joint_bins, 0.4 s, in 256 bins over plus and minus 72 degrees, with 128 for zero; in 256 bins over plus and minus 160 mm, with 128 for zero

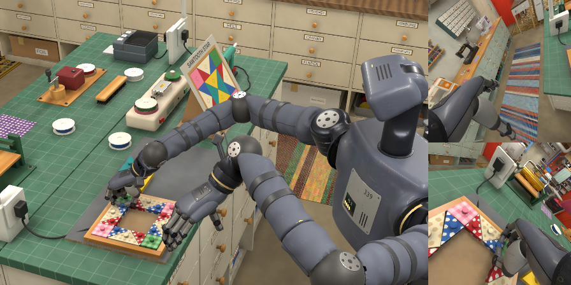R joints 64 67 -74 86 48 -59 61, 598 -487 886, 0 0 -100, 86 -52 0, 3, tips 19 34 106, 19 57 108, 7 45 62, -10 43 56, -22 42 51. L joints 106 17 -78 97 70 -98 76, 536 -7 1171, 0 0 -100, -100 0 0, 96, tips 15 12 123, 21 -106 124, 4 -106 125, -13 -107 122, -28 -104 102. Torso joints 693. Camera 851 926 2064, -30 -78 -56, -94 35 1

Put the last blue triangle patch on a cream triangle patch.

128 128 128 128 128 128 128 11 127 120 131 126 137 133 128 128 128 128 128 128 128 128 128 128 128 128 128 128 128 128 255 128 128 128 128 128 128 128 128 128 128 128 128 128 128 128 128
